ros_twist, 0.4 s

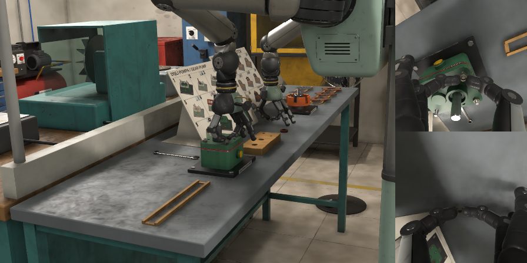R 454 -626 15, 0 -1 -100, -97 23 0, 7, tips 0 -15 129, 23 90 139, 0 10 130, -23 89 139. L 389 -10 99, 1 0 -100, 48 88 0, 7, tips 0 16 129, 23 -82 143, 0 -8 131, -23 -82 143. Base. Camera -187 1353 511, 43 -87 -25, -90 -43 -4

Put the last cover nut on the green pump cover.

right_twist: {linear: {x: 0.001, y: 0.173, z: 0.050}, angular: {x: 0.00, y: 0.01, z: 0.48}}
right_gripper: {position: 0.000}
right_thumb: {thumb_x: 0.000, thumb_y: 0.000, thumb_z: 0.000}
right_index: {index_x: 0.000, index_y: -0.017, index_z: 0.008}
right_middle: {middle_x: 0.000, middle_y: 0.000, middle_z: 0.000}
right_ring: {ring_x: 0.000, ring_y: -0.014, ring_z: 0.007}
left_twist: {linear: {x: 0.000, y: 0.000, z: 0.000}, angular: {x: 0.00, y: 0.00, z: 0.00}}
left_gripper: {position: 0.000}
left_thumb: {thumb_x: 0.000, thumb_y: 0.000, thumb_z: 0.000}
left_index: {index_x: 0.000, index_y: 0.000, index_z: 0.000}
left_middle: {middle_x: 0.000, middle_y: 0.000, middle_z: 0.000}
left_ring: {ring_x: 0.000, ring_y: 0.000, ring_z: 0.000}
cmd_vel: {linear: {x: 0.000, y: 0.000}, angular: {z: 0.000}}
